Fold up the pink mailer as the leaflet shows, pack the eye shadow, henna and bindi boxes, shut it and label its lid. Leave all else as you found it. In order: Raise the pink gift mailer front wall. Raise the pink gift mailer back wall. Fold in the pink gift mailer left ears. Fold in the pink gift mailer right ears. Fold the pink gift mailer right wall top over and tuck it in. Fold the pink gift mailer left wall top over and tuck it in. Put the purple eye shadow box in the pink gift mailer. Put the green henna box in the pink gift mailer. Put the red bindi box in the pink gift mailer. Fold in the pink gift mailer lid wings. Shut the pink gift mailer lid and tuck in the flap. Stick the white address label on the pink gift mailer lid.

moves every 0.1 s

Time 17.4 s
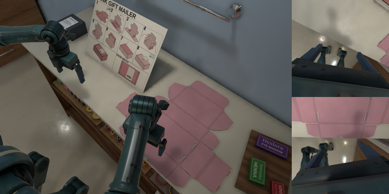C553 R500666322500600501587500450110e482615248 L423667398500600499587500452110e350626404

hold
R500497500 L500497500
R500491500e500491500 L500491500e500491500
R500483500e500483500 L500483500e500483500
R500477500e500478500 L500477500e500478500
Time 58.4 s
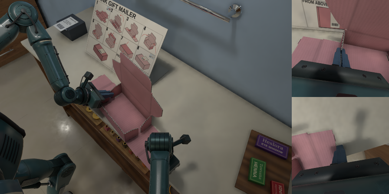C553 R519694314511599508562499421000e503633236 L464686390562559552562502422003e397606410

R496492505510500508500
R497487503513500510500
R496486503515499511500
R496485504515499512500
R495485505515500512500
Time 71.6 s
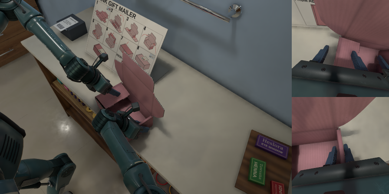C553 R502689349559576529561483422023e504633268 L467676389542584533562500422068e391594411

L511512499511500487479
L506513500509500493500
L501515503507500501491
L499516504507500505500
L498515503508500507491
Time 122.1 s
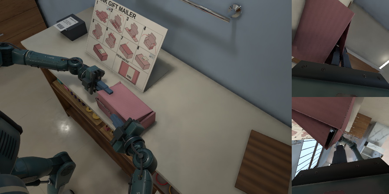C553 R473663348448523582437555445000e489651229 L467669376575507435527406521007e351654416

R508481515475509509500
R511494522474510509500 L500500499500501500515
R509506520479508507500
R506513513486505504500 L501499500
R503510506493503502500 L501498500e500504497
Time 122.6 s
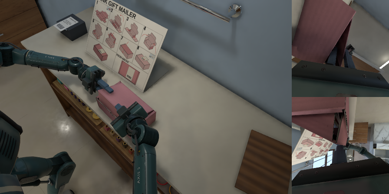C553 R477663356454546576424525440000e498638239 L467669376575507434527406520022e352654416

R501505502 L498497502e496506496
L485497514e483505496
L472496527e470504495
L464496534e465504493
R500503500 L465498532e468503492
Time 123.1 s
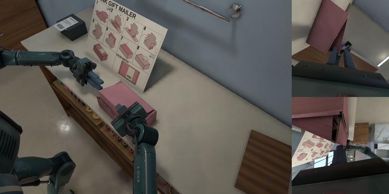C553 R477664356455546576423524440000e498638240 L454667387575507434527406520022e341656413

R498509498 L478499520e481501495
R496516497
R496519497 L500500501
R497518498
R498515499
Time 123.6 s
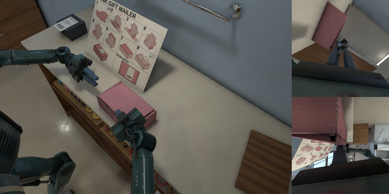C553 R476672355455546577423524441000e497641239 L451667391575507434527406520022e336656412

R499511499
R499508500
R500505500
hold
hold
hold
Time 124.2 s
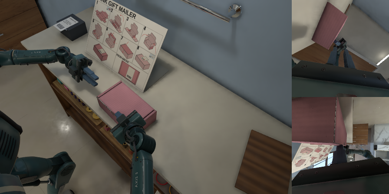C553 R475674355455546577423524440000e496642239 L450667391575507434527406520022e336656412

R508487503497500498500 L498505517497491512506
R518473506493499495500 L496510534494483523500
R532465511487499491500e515464525 L493508541493479525500
R542466514482499489500e515459537 L493503542492477522500
R540470514484500489500e510466537 L491499544491475518500
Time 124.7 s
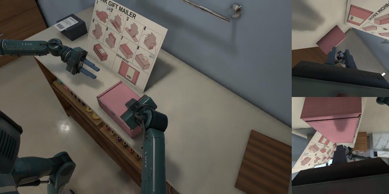C553 R488661359460564566427522435000e501629249 L448670407585529456548422541028e329643416

R529480510488500492500 L490498545491474515500
R516491505494500496500 L488504547491474513500
R505497501498500498500 L487511551492474512500
L485511553492473510500
R500500500 L482506553493473506500
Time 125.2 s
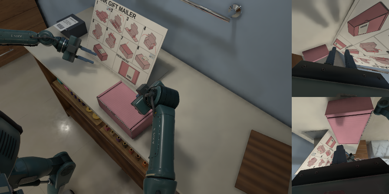C553 R496655362465574558429520433000e503623257 L441673434589546494535443574028e322630417

L480501550493474503500
L480497548493475500500
L479492547494476497500
L478488543494478495500
L478485540494480492500
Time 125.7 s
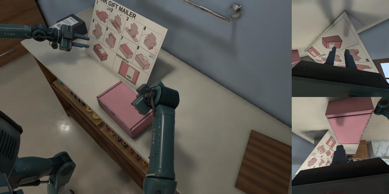C553 R496656362465574558429520433000e503623257 L429671460584546529496453588028e317624415

L478483537494482490500
L476483536493483488500
L476484535492485486500
L480489528492489487500
L483494522494492489500
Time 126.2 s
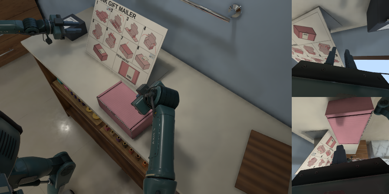C553 R496656362465574558429520433000e503623257 L417662478582532547462470587028e313621413

L484496520495494490500
L484496520496494490500
L484495519496495490500
L474493525493494485500
L462489532491493479500
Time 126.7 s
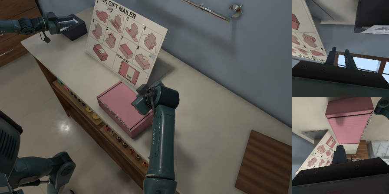C553 R496656362465574558429520433000e503623257 L407659490582519554447488584028e311620412

L459490528489496478500
L464492517487500481500
L469496508485504485500
L473502500484508488500
L474508494481510491500
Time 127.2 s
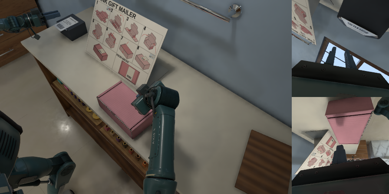C553 R496656362465574558429520433000e503623257 L387656498587504550451527583028e310619411

L474512490477511494500
L472515487474511498500
L471517485472510501500
L479513489480506502500
L492505495492502501500
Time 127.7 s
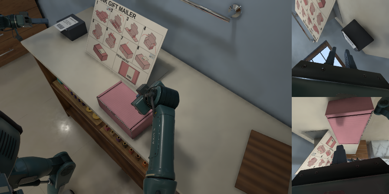C553 R496656362465574558429520433000e503623257 L373663491594517529467563570028e309619410

hold
hold
L500500501
hold
L501501500497500498500
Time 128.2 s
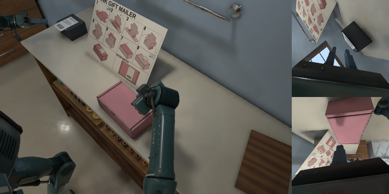C553 R496656362465574558429520433000e503623257 L373663491594518528467564569028e309619410

L501505500490499495500
L501511501483498491500
L501514502476497487500
L502516502472496486500
L503516502470496485500
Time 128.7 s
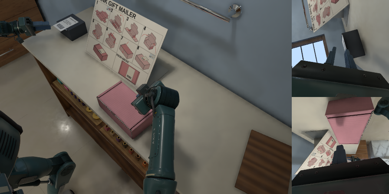C553 R496656362465574558429520433000e503623257 L374670492596508528482592535028e313626413

L507514504471497485500
L515511506473497487500
L520508507479498489500
L518504505489499494500
L512501503497500499472
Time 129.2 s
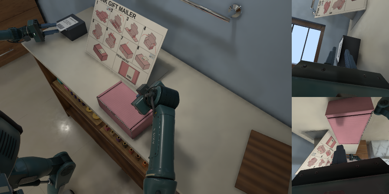C553 R496656362465574558429520433000e503623257 L382675495596500529500600500027e321635415

hold
hold
hold
hold
L500500501
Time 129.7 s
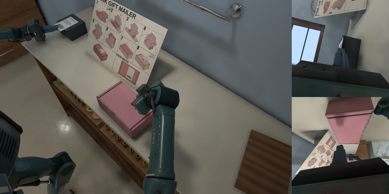C553 R496656362465574558429520433000e503623257 L382675495596500529500600500000e321635415

L500498500
L499494499
L497489498
L495484495
L496479489
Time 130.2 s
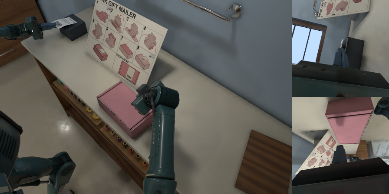C553 R496656362465574558429520433000e503623257 L381669493596500529500600500000e318631414

L500473476
L504470463
L512479452500500499500
L521492446
L528499445
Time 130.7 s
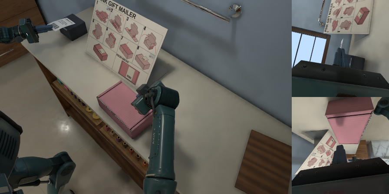C553 R496656362465574558429520433000e503623257 L388659470595500530500600500000e304612406

L532500446
L535499448501502500500
L536500448e496503497
L536501450
L537500450500501499500
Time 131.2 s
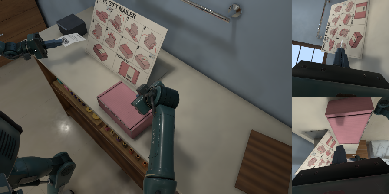C553 R496655362465574558429520433000e503623257 L407659442596500528500600500000e302610404

L538501451
L538500452500502500500
L538500452
L538501452
L538501452
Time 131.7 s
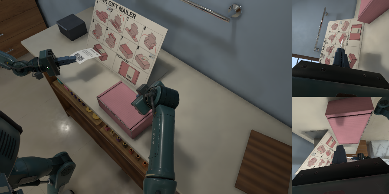C553 R496656362466574558429520433000e503623257 L429660415597500526500600499000e310621411

L538501453501501500500
L539502453
L539503453500501500500e549542511
L539504453
L539504453
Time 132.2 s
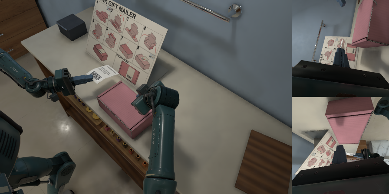C553 R496656362466574558429520433000e503623257 L451662388597500525500600500000e334644417

L539505453
L539506453500501500500e562535486
L540507454e561529481
L539507456e556526476
L530506465e542520477
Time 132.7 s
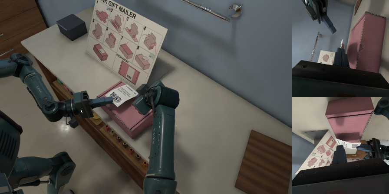C553 R496656362466574558429520433000e503623257 L472665364597500524500600500000e367662409

L521505475e528513482
L511503488
hold
hold
hold
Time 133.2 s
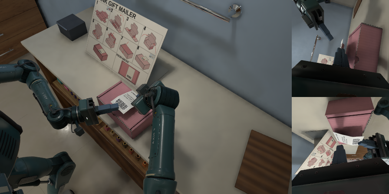C553 R496656362465574558429520433000e503623257 L476666359597500524500600500000e375666404

R497506505 L501503498
R493512510 L502506496500501500500
R490517513 L502510497
R489521515 L501512499
R489524515 L500511500
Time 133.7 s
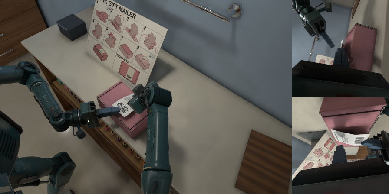C553 R492664368465574558429520433000e502626262 L477671358597500523500600500000e374668402

R491524512 L500508500
R493520508 L500505500
R496517505
R498514502
R500513500
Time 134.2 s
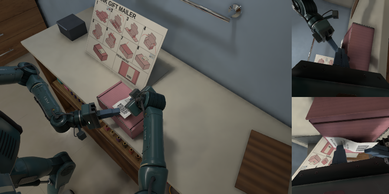C553 R489674372465574558429520433000e501631266 L477673358597500523500600500000e374668402

R500508500
L499499500500500500510
L499499500500500500508
hold
hold
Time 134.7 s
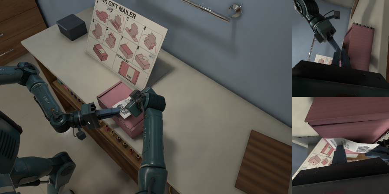C553 R489675372466573559429520433000e501632265 L477672358597500523500600500007e374668402

L499500500
L490500496
R500502499 L480499494
R497492496 L474497502e483497508
R491483491 L473495515500500500540e475490516
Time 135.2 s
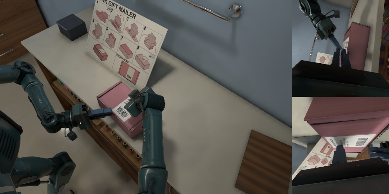C553 R488672370466574558429520433000e501631265 L468672358597500523500600500007e369668403

R480484481 L468494526500500500540e463483521
R471494472 L463494534500500500540e453476523
R476506477 L463494538500500499540e448469522
R486515487500500501500 L464493540500500499540
R494516495 L465494542500500500540
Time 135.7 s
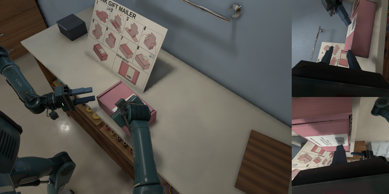C553 R477674360466574558428520433000e502630254 L448668378597500523500600500049e344654414

R498513498 L467494540500500500540
L473495532500500500535
R501501499 L481497523
R505489495 L491499513
R512474488500500500540
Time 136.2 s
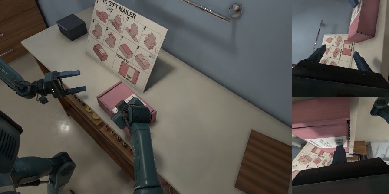C553 R479672359465573558428519433000e502630253 L437666391597500523500600500088e324639415

R522462479500500500540 L500500500
R530459471500500500540
R536463466500500500540 L500500500
R537469465499500500540e496485474
R532476470499499500540e496488479 Le502499501
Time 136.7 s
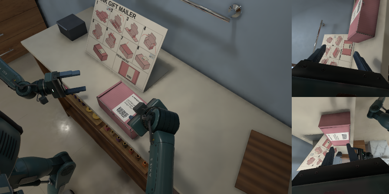C553 R496652342466574558428520433043e500622239 L437666391597500523500600500088e324639416

R523484479500499500540
R512492489500500500540
hold
R501500500
hold
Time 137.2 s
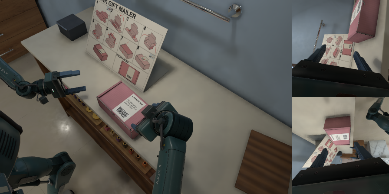C553 R501649338465574558429520433088e499621235 L437666391597500523500600500088e325638416

hold
hold
hold
hold
hold
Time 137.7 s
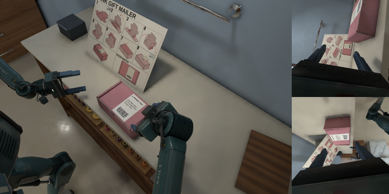C553 R501649338465574558429520433088e499621235 L437666391597500523500600500088e325638416

hold
hold
hold
hold
hold
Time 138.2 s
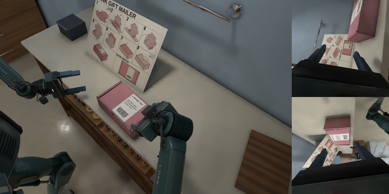C553 R501649338465574558429520433088e499621235 L437666391597500523500600500088e325638416

done
